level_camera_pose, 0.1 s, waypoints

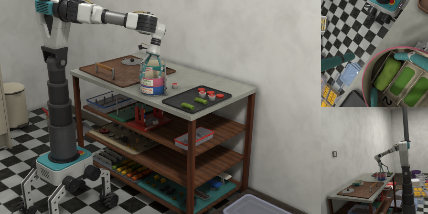R -85 896 2548, -25 92 -30, 59 39 71, 94, tips 0 -53 200, 46 27 200, -47 26 199. Base. Camera 995, 0 39 92, 100 0 0
R479724887475592470559539571094t500500500i500500500m500500500 B500500500

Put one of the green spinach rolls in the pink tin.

R479711887475592470559539571095i499500500m500501500
